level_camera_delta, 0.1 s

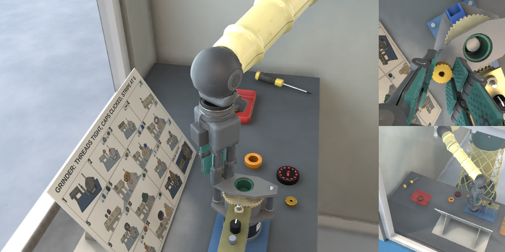R 29 577 573, 0 100 1, 50 0 -87, 23. Base. Camera 760, -3 63 78, 100 5 0

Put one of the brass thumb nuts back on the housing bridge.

R500503499500500500477 B500500500
